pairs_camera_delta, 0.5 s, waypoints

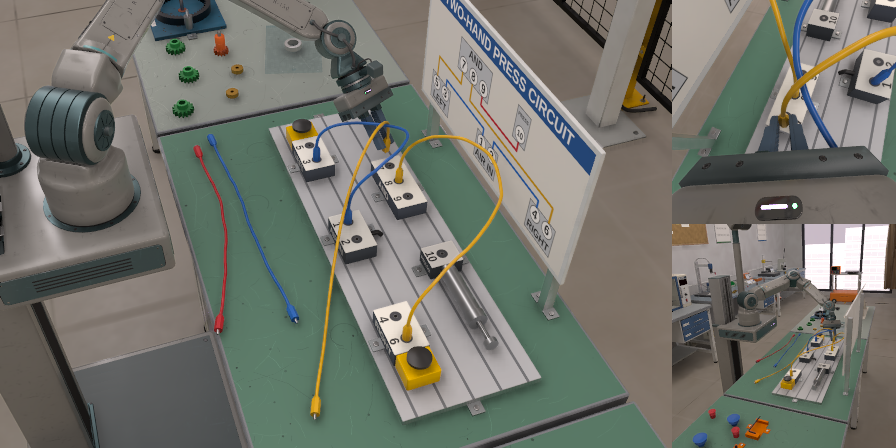R 97 -168 1601, 44 87 24, -72 50 -48, 14. Camera 1928, 0 -70 -72

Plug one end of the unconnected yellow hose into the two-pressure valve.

position x=+7 y=+16 z=-2 rotation rx=-2.9 ry=+1.0 rz=-2.8 grip=-14
